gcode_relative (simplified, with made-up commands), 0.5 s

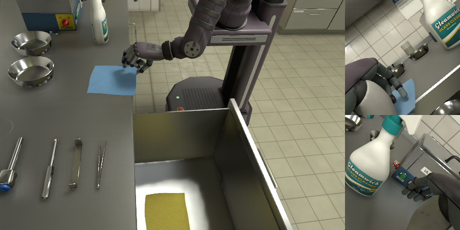R 555 105 1001, 0 0 -100, 100 0 0, 114, tips 15 -24 137, 21 109 141, 4 109 141, -13 110 136, -28 111 118. L 522 445 889, 56 -9 -82, -81 14 -57, 16, tips 15 -19 139, 15 -64 140, 7 -35 80, -9 -32 70, -22 -31 63. Camera 512 1206 1444, -14 -67 -73, -99 14 7

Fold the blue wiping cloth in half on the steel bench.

T2 G91 G1 X-2.6 Y0.2 Z7.3 A0.0 B0.0 C0.0 S5.1
T2 M100 (thumb) 0.2 -6.6 0.1
T2 M100 (index) 0.1 8.4 0.2
